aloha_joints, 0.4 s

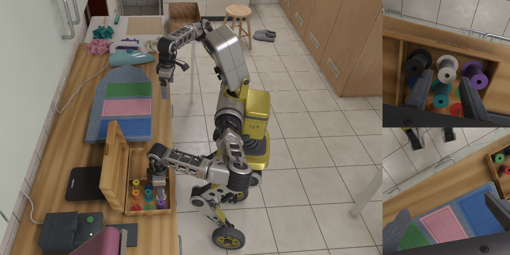R joints 142 1 -100 73 -37 98 -109, 336 59 260, 0 0 -100, 0 100 0, 110. L joints 38 115 -33 117 110 -88 28, 279 453 67, 0 0 -100, -26 97 0, 40. Torso joints 306. Base. Camera 51 1153 1128, 11 -70 -70, -98 -18 3
[0.659, 2.001, -0.573, 2.047, 1.928, -1.531, 0.481, 0.36, 2.485, 0.009, -1.745, 1.272, -0.654, 1.710, -1.896, 1.00, 0.306, 0.000, 0.000, 0.000]

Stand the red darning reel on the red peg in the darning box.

[0.530, 1.894, -0.315, 2.073, 1.930, -1.640, 0.642, 0.36, 2.485, 0.009, -1.745, 1.272, -0.654, 1.710, -1.896, 1.00, 0.306, 0.000, 0.000, 0.000]
